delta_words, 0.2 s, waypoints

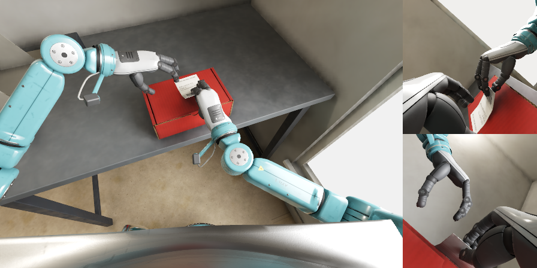R -14 412 374, -33 45 83, -17 -89 42, 0, tips 15 41 123, 22 51 125, 4 53 125. L -104 378 378, 32 92 23, -88 38 -30, 61, tips 15 -9 125, 21 -84 126, 4 -86 126. Base. Camera 1369, 0 86 50, 100 0 0

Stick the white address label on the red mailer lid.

R right 2 down 7 near 4 tipaway 0t500510497i499492497m500495498 L right 24 down 7 away 23 ccw 1 tipleft 8 close 13t500490500i500505500m500506500 B500500500
